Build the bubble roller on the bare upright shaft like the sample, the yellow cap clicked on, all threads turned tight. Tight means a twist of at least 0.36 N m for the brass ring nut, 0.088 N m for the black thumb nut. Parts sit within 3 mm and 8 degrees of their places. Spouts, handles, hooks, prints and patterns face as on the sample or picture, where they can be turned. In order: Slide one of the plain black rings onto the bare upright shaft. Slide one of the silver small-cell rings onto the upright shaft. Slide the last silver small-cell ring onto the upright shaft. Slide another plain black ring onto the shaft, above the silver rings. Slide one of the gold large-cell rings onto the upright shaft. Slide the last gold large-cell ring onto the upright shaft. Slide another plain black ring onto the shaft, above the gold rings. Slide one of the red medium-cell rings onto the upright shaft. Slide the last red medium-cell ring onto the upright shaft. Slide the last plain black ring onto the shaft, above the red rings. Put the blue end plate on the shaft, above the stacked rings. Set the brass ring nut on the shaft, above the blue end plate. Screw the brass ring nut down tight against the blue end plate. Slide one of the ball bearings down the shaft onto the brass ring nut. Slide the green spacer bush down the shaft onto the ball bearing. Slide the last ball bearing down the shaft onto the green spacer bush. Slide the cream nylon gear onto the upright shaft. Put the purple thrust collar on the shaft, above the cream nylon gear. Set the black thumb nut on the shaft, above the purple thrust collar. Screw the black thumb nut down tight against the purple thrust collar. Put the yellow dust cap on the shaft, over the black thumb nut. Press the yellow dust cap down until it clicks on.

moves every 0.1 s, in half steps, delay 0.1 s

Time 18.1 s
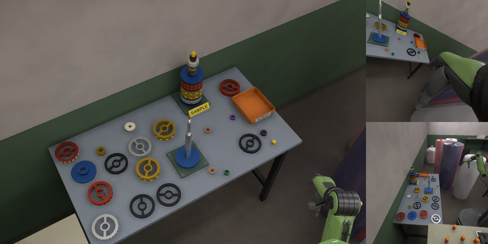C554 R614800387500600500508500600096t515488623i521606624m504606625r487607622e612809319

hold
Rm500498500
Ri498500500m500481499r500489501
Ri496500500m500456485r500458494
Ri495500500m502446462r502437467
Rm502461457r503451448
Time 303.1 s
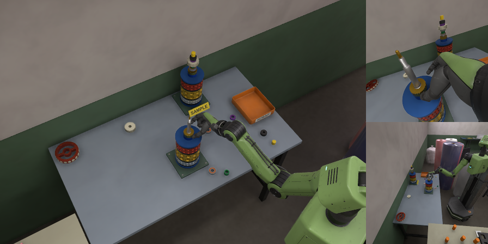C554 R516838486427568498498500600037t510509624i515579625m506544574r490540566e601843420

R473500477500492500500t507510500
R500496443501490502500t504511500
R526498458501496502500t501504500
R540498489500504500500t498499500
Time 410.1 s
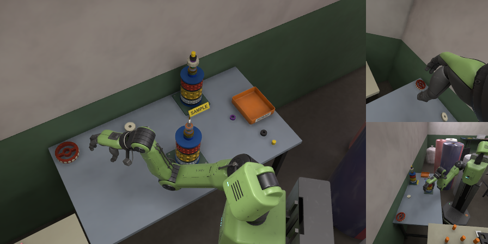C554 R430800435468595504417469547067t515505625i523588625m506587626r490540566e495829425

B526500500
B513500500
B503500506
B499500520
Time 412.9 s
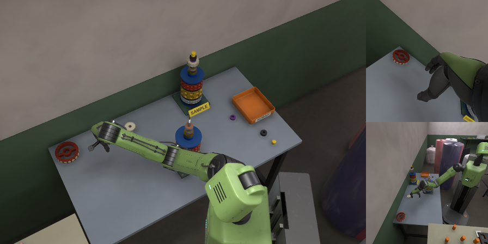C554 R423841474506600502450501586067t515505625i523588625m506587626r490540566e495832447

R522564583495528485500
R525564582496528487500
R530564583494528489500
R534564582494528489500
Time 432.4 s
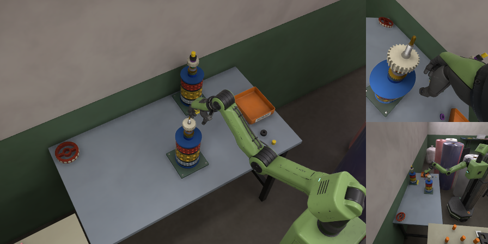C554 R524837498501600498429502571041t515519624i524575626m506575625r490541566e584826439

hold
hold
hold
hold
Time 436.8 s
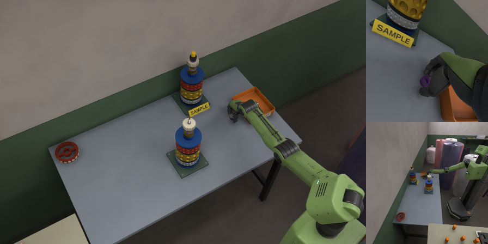C554 R573893542499600500479500598038t515520625i524573626m506573625r490541566e612836453

Ri500494500m500495500
Rt500504499i499499499m500499499
Rt501509497i499498498m500498498r500500498
Rt501511497i499496498m500496498r500500497
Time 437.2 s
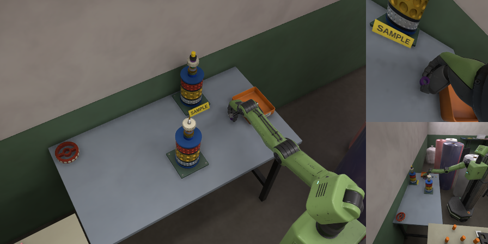C554 R573893542499600500479500598024t515526625i524564626m507566626r490541566e612836453

Rr500500497
R500492500i499494499m499494499r500500497
R500478500r500500497
R501452502
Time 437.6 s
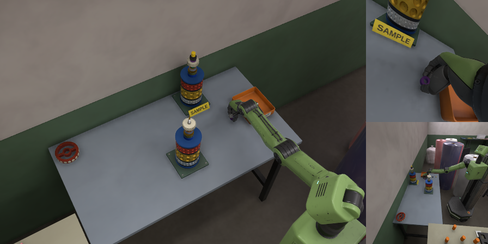C554 R573893542500600500479500598023t515527625i524565625m506566625r490541563e612837453

R500428500502502499500m500495498r500500497
R489410491501498497500
R470406479499490496500r500501497
R455408467499486498500
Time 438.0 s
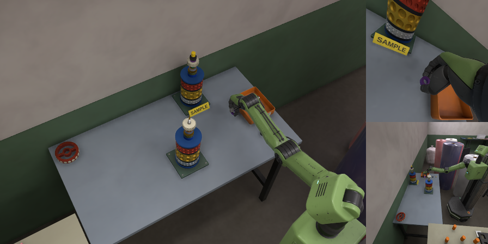C554 R572878542500600501479500598023t515527625i524564626m506565626r490541559e613837453

R448416458499484498500
R442420454500482500500r500501499
R442422454498482501500
R441422450498482501500
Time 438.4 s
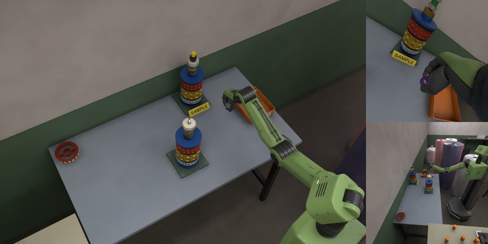C554 R562859533502600501467500594023t515527625i524564626m506565626r490542557e608835452

R442424448498482501500
R444424447498482501500
R444422447498482501500
R444422445499480503500
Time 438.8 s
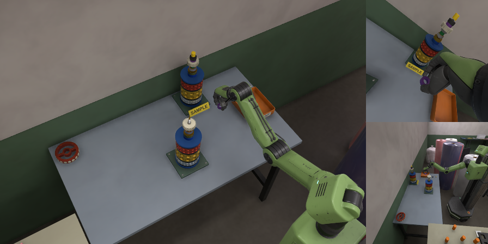C554 R549843522501600500454501589023t515527625i524564626m506565626r490543556e599830450

R445424443501480502500
R445424443500480500500
R445426443498480501500
R444426441500480500500t499510498r500501499
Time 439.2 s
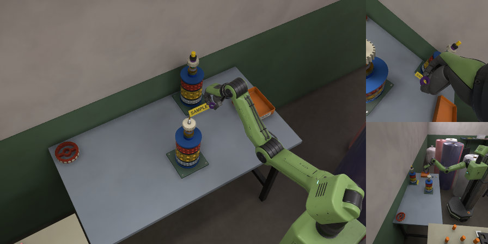C554 R538826510500600500441500581023t515527625i524564626m506565626r490543556e590823448

R444428439500480500500
R442434435500480500500
R439442432500480500500
R443458437500482500500
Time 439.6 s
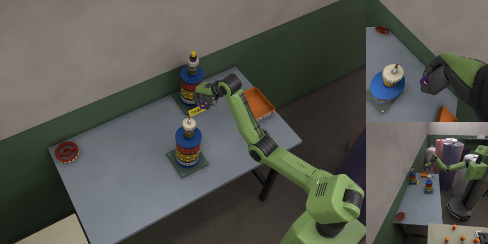C554 R525810497500600500430500571023t514527625i524564626m506565626r490543556e581812444

R453478448500486500500t501511497
R469494464498490501500
R484498482
R493498492
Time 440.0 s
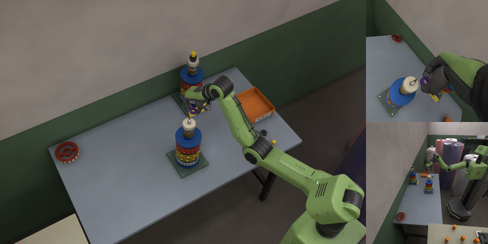C554 R515804486500600499422500563023t514527624i524564626m506565626r490543555e574807439

hold
hold
hold
hold
hold
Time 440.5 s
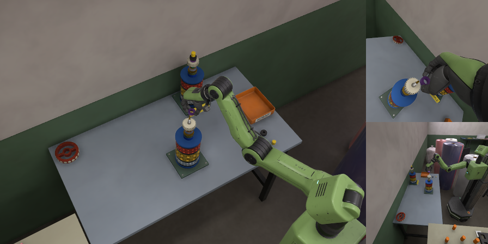C554 R515804485500600499422500562023t514527624i524564626m506565626r490543555e574806438

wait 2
R503500501
hold
R500500500
hold
R496502493502496499500t502510498
R488508483503492501500
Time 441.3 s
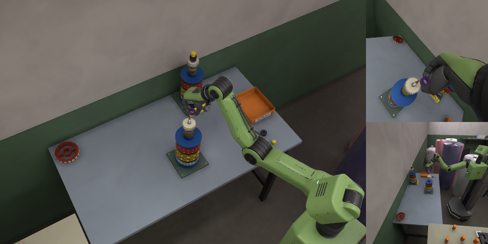C554 R515804485500600499422500562023t514527624i524564626m506565626r490543555e574807438

R485518482503492501500
R490530491500494500500
R497536497500496500500
R499536498502496499500
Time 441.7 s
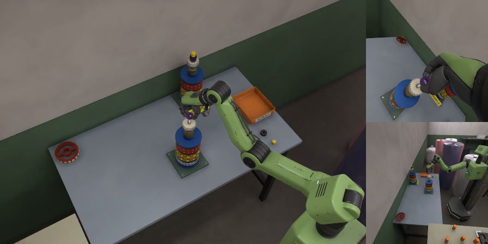C554 R512808482499600500419499558023t515527625i524564626m506565625r490543555e573810436

R499532498502496499500
R499526498
R500522500500498500500
R500520500502498499500
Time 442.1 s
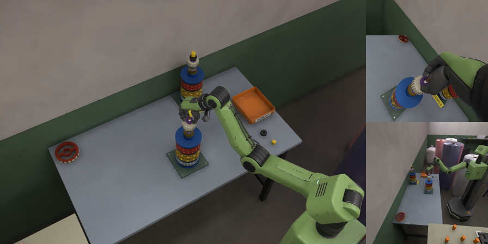C554 R512815482499600501417499556023t515527625i524564626m506565625r490543555e574816435

R500514500
hold
R502502499500500500500
R500502500
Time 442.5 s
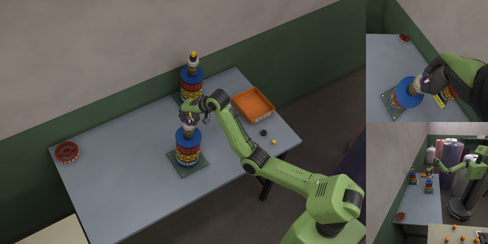C554 R512818482499600502416498555023t515527625i524564626m506565625r490543555e574819434

R500502500
Rt500507498i499496499m500496498
Rt500502500i500499500m500499500
Rt500499500i500501500m500501500
Rt500498500i500502500m500502500
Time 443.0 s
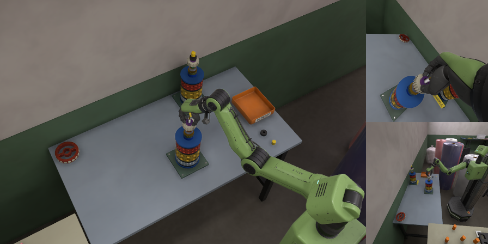C554 R512818482499600502416498555023t515526624i524564626m506565625r490543555e574819434

Rt500497500i500503500m500504500
Rt500495500i500505500m500505500
Rt500491500i500511500m500507500r500498505
Rt500491500i500511500r500499505
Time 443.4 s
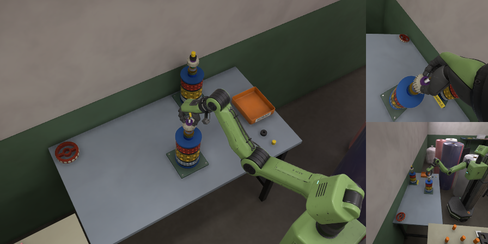C554 R512818482499600502416498555030t515524624i524568626m506570626r490543555e574819434

Rt500495500i499509499r500499505
Rt500501500i500501500m501502500r500499505
R500496500i500497500m501502500r500499505
R500482500r500499504
